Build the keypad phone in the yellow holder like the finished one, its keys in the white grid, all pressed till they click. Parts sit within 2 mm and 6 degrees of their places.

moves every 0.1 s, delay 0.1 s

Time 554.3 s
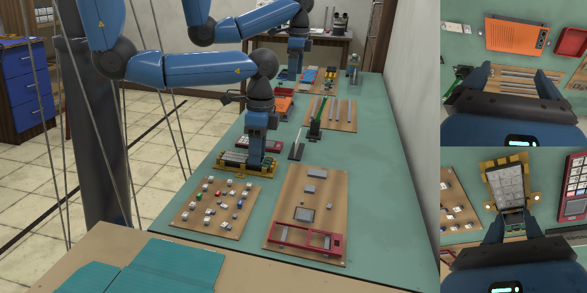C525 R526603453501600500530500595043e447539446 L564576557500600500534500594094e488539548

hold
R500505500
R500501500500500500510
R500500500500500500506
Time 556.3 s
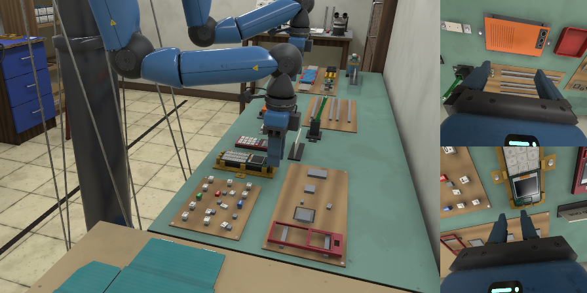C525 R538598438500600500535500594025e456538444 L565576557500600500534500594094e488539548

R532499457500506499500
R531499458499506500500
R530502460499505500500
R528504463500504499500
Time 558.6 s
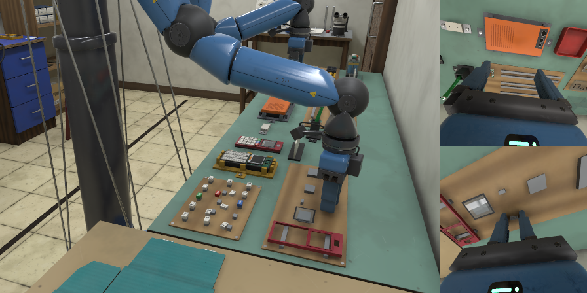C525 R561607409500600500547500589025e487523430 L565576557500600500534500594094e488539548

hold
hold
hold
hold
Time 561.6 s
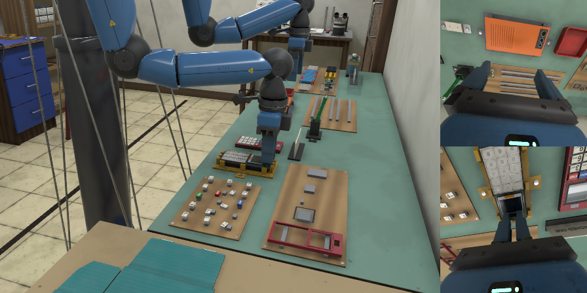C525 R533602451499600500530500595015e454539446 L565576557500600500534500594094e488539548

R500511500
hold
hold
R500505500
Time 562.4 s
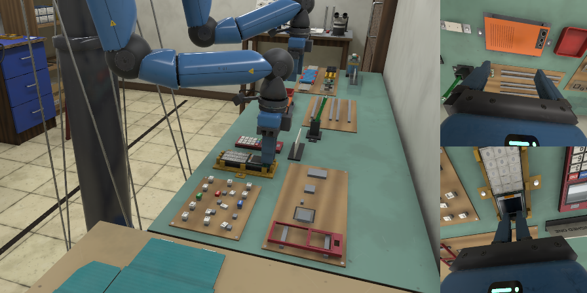C525 R533602451499600500530500595020e454539446 L565577557500600500534500594094e488539548

hold
hold
hold
R500496500
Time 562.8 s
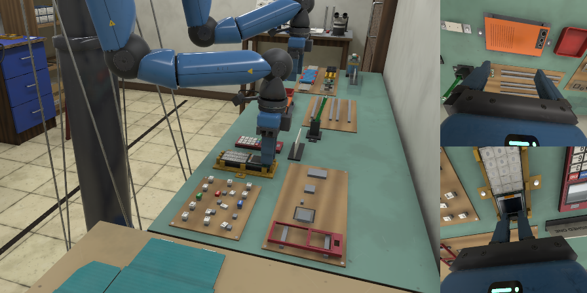C525 R533602451500600500530500595021e453539446 L565576557500600500534500594094e488539548

R500492500
R500494500
hold
hold
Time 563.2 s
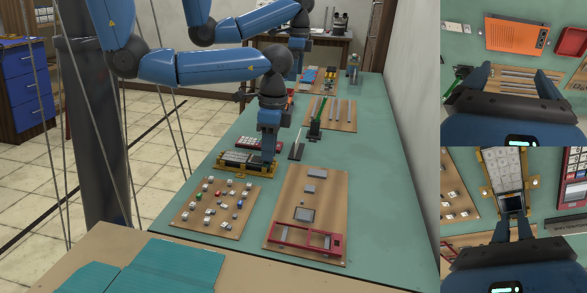C525 R533600451500600500530500595021e453539446 L565576557500600500534500594094e488539548

R500500500500500500479
hold
hold
hold
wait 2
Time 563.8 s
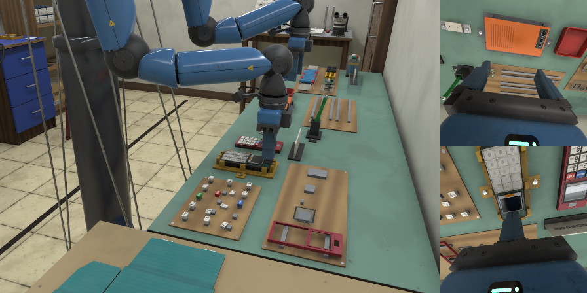C525 R533600451500600500530500595000e453539446 L565576557500600500534500594094e488539548

R500502500
R500505500
R500508500
R500511500
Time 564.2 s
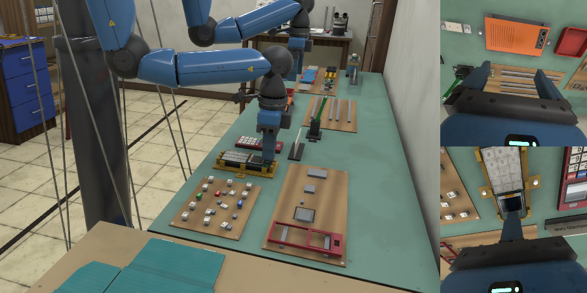C525 R533601451500600500530500595000e453539446 L565576557500600500534500594094e488539548

R500511500
R500512500
hold
hold
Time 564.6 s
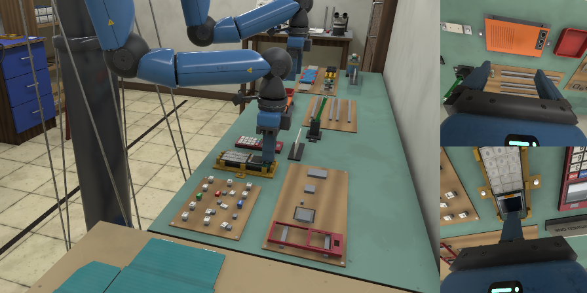C525 R533602451501600500530500595000e454538446 L564576557500600500534500594094e488539548

R500499500
R499489499501500500523
R495488492500501500500
R488494484500502500500
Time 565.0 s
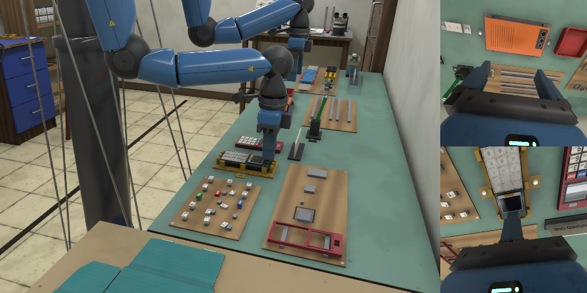C525 R533600450500600500530500595000e453539446 L565577557500600500534500594094e488539548

R481498474500504500500
R474499465500505500500
R473500461500505500500
R473501461500505500500
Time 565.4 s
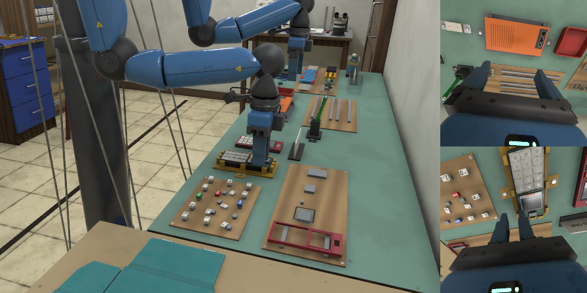C525 R526598439500600500535500594023e446540444 L565576557500600500534500594094e488539548

R475503463499505500500
R478505468499504500500
R484507478
R491507487
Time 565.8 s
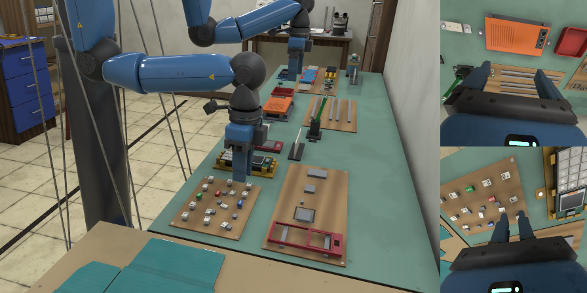C525 R515599423500600501542499591023e438540444 L565576557500600500534500594094e488539548

R495506493
R498504496500501500500
hold
hold
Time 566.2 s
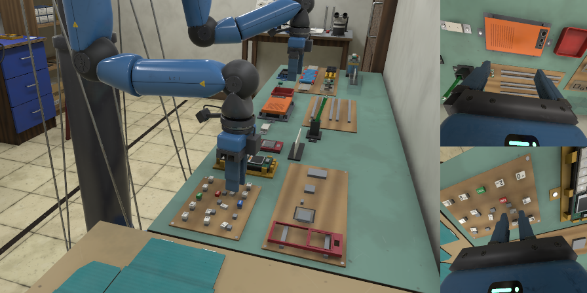C525 R512602419500600500543499590023e437540445 L565576557500600500534500594094e488539548

hold
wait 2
R499506500500501500500
R499512501500502500500
R499510501
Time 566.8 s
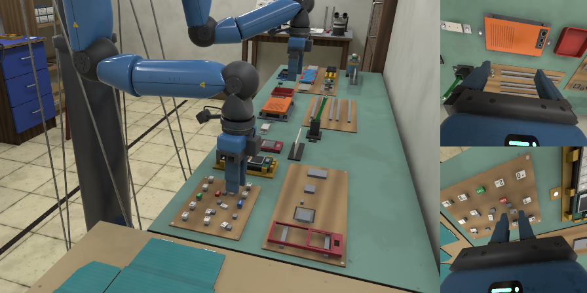C525 R512603419500600500543499590023e437540445 L565576557500600500534500594094e488539548

R500506500
R500503500
hold
R500500500500500500477
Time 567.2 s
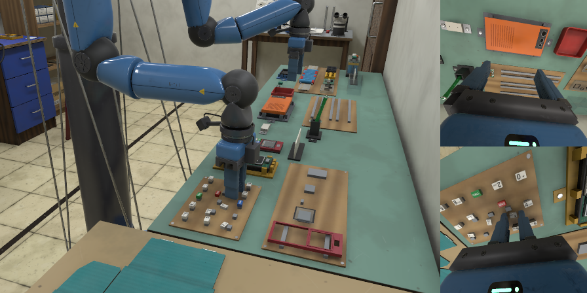C525 R512606419500600500545499590023e437540445 L565576557500600500534500594094e488539548

hold
hold
hold
hold
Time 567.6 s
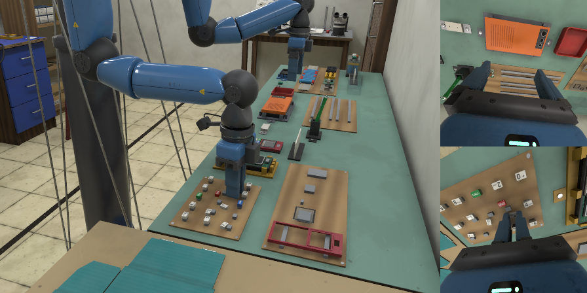C525 R512607419500600500545500590014e437540445 L565576557500600500534500594094e488539548

hold
R499492500
R499484501
R500483508
R500485518500499501500
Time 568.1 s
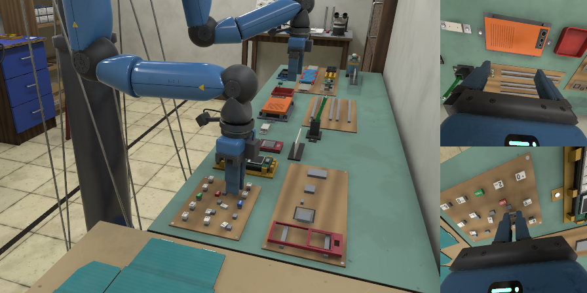C525 R512603419500600500545499590014e436540445 L565576557500600500534500594094e488539548

R500489533500497501500
R500494546500495500500
R499497551500493500500
R499499553501493500500
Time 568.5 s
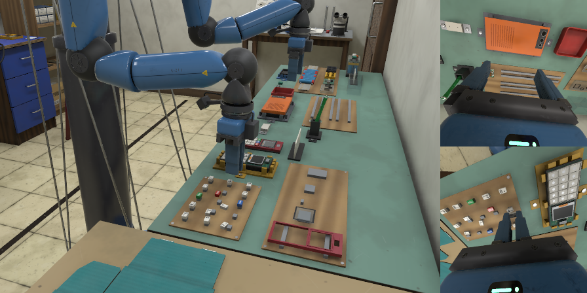C525 R512598433500600499541501591014e433540445 L565577557500600500534500594094e488539548

R499501551501494500500
R500501547501494500500
R500502536
R500503523501498500500
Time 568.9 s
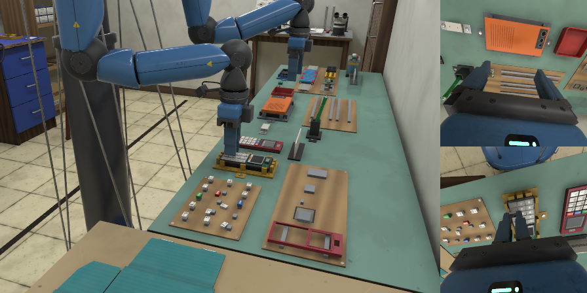C525 R511598455500600499531501595014e432540444 L565576557500600500534500594094e488539548

R500503513
R500502507
hold
hold
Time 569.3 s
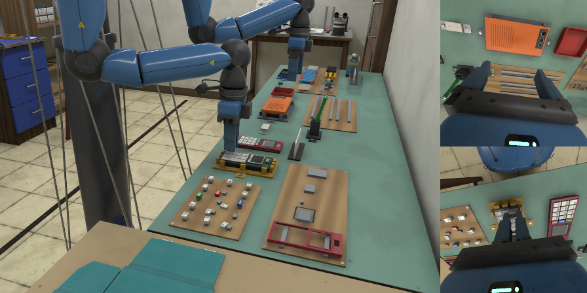C525 R510599462499600500530500596014e433540444 L565577557500600500534500594094e488539548

hold
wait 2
R500504500
R500509501500501499500
R500511501
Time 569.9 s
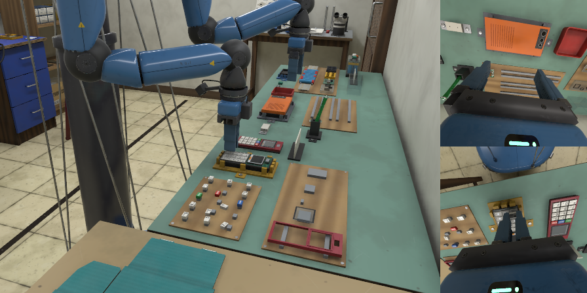C525 R510600462499600500530500596014e433540444 L565576557500600500534500594094e488539548

R500511500500500500500
R500511499
R500511499
hold
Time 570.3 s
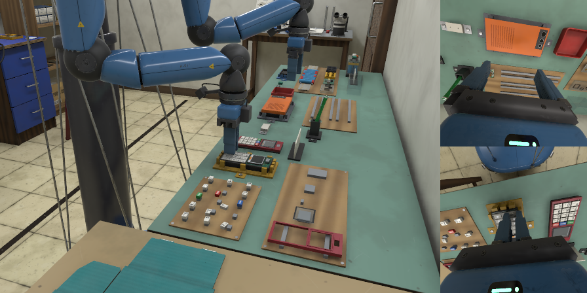C525 R510602462500600500530500595014e433540444 L564576557500600500534500594094e488539548

hold
hold
hold
R500505499
R500501499500500500510
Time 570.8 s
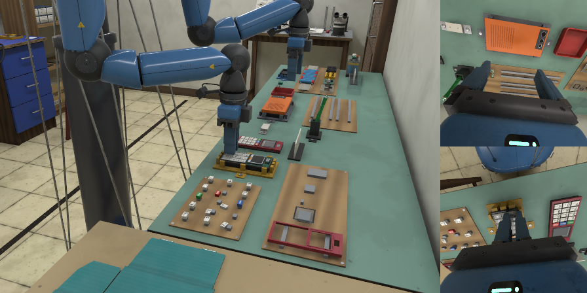C525 R510602462500600500530500595014e433540444 L564576557500600500534500594094e488539548

R500500500500500500506
hold
hold
hold
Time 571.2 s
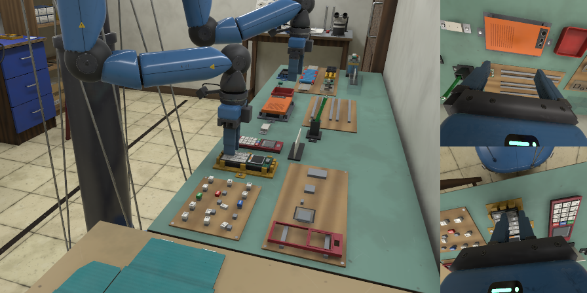C525 R511602462500600500530500595022e433540444 L565577557500600500534500594094e488539548

hold
hold
hold
hold
hold
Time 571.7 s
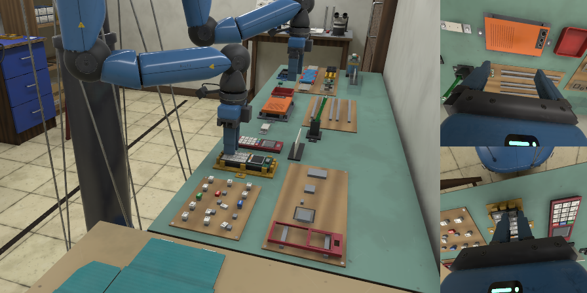C525 R511602462500600500530500595020e433540444 L565576557500600500534500594094e488539548

R500493500
R499487498500500500504
R497491489
R494497478
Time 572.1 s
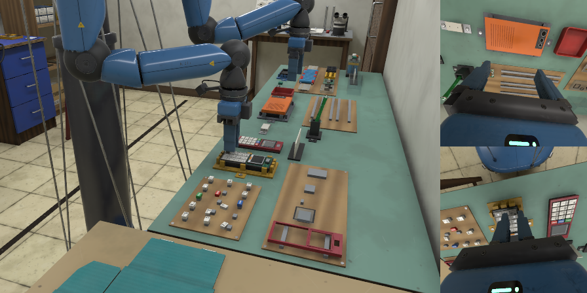C525 R510599462500600500530500595020e432540444 L565576557500600500534500594094e488539548

R491500465500499500500
R488500455499498500500
R486500450
R486500449500499500500
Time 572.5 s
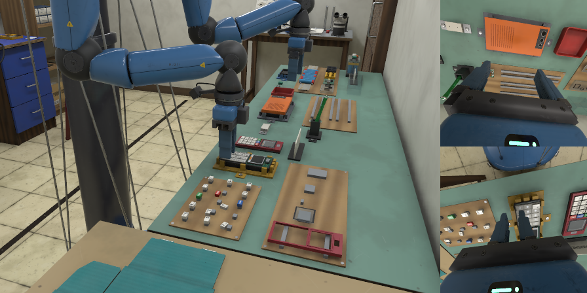C525 R507598447500600500529500596024e427540444 L565576557500600500534500594094e488539548

R487502450500499500500
R488504455499499500500
R492507467
R495509480
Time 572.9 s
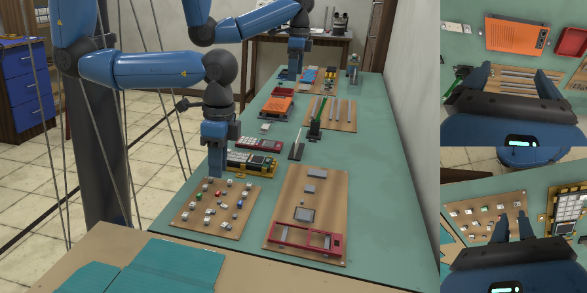C525 R502599426500600501528499596024e425539448 L565576557500600500534500594094e488539548

R497507489
R498503494
hold
hold
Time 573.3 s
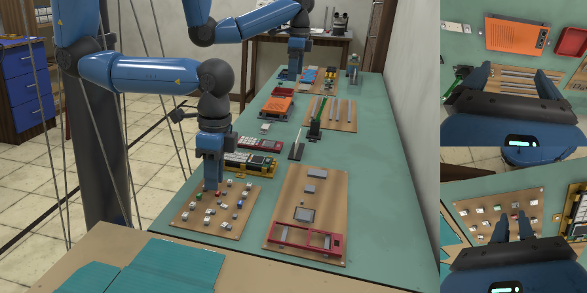C525 R500602419500600500527500596024e426540449 L565576557500600500534500594094e488539548

R500501500
hold
R500500500
hold
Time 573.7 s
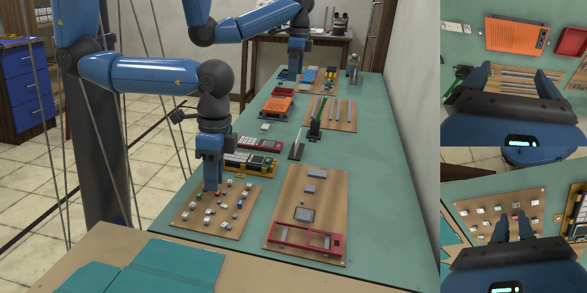C525 R500602419500600500527500596024e426540449 L565576557500600500534500594094e488539548

hold
R501506500
R501512500
R501510500
R501506500
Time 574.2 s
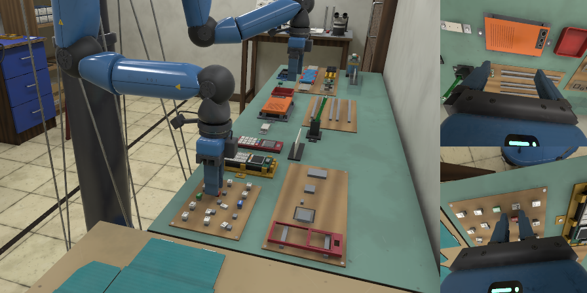C525 R501605419500600500527500596024e427540449 L565576557500600500534500594094e488539548

R500503500
hold
hold
R500500500500500500477
hold
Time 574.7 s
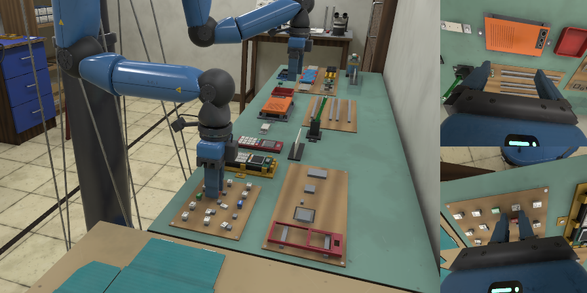C525 R501606419500600500527500596024e427540449 L565576557500600500534500594094e488539548

hold
hold
hold
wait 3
R499492500
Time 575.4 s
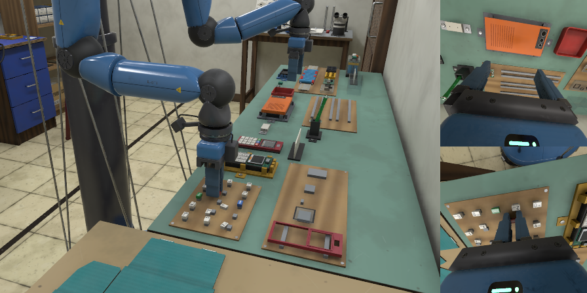C525 R501607419500600500527500596014e427540448 L565576557500600500534500594094e488539548

R500484501
R502483506
R506486513
R512490524500501500500
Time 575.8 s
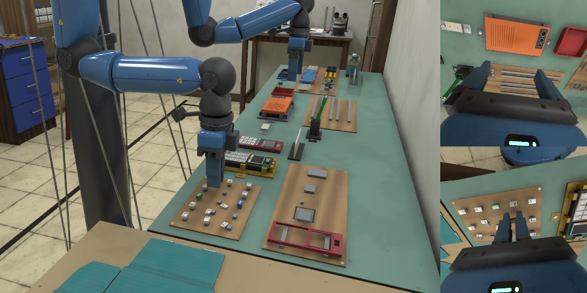C525 R502600421500600500528500596014e426540449 L565576557500600500534500594094e488539548

R517493534
R520496540500501500500
R521499542501501500500
R519501539501501500500
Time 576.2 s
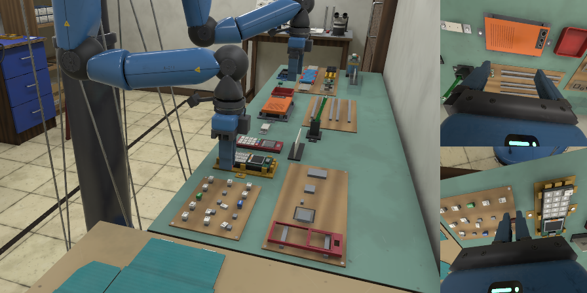C525 R509598437500600499529501596014e429540446 L565576557500600500534500594094e488539548

R517501533
R512502524
R508502515
R504502508
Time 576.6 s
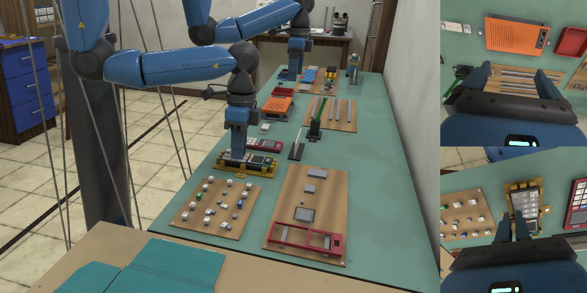C525 R515599450500600499530501595014e435540445 L565577557500600500534500594094e488539548

R502501504
R501500502
hold
hold
